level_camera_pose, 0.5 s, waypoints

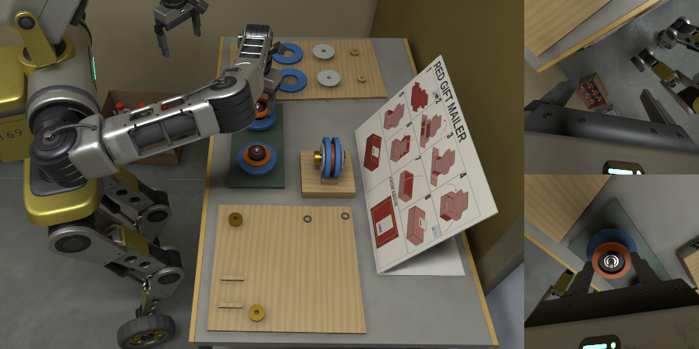R -9 830 847, 0 100 0, 88 0 -47, 67. L -223 768 1031, 0 100 0, -65 0 -76, 110. Base. Camera 909, 0 80 60, 100 0 0
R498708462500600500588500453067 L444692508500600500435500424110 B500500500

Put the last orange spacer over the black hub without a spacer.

R498713462500600500594500467059 L444692508499600500434500425110
